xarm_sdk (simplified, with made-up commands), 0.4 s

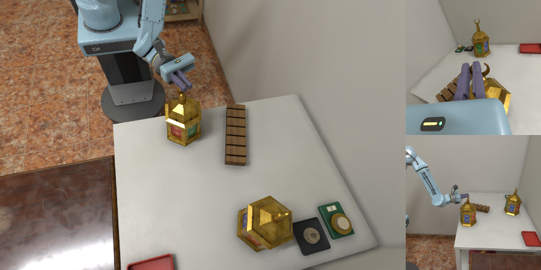R 624 250 229, 92 39 0, 39 -92 0, 6. Camera 1030 179 707, -45 15 -88, 24 97 5
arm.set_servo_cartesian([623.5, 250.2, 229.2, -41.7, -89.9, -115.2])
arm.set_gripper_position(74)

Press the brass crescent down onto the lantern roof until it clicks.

arm.set_servo_cartesian([623.5, 250.2, 231.2, 111.7, -89.7, -268.6])
arm.set_gripper_position(0)
